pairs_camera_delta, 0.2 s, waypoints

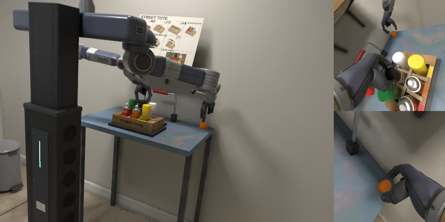R 217 43 1498, -11 96 25, 9 -24 97, 60, tips 15 10 124, 24 84 126, 6 84 125, -10 41 66, -21 39 60. L -136 -57 1408, -10 96 25, -90 2 -43, 36, tips 16 -21 124, 24 -71 125, 4 -71 125, -10 -43 56, -22 -42 51. Base. Camera 460, 11 -96 -25

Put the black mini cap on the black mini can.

R: position x=+0 y=+0 z=+0 thumb thumb_x=+0 thumb_y=+0 thumb_z=+0 index index_x=+0 index_y=+0 index_z=+0 middle middle_x=+0 middle_y=+0 middle_z=+0 ring ring_x=+0 ring_y=-1 ring_z=+0 little little_x=+0 little_y=+0 little_z=+0 | L: position x=-2 y=+20 z=+5 rotation rx=+0.0 ry=+0.0 rz=-0.1 grip=-15 thumb thumb_x=+6 thumb_y=-47 thumb_z=-21 index index_x=-3 index_y=+26 index_z=-9 middle middle_x=+1 middle_y=+23 middle_z=-10 ring ring_x=+0 ring_y=+0 ring_z=+0 little little_x=+0 little_y=+0 little_z=+0 | base forward=+0 left=+0 turn_left=+0.0
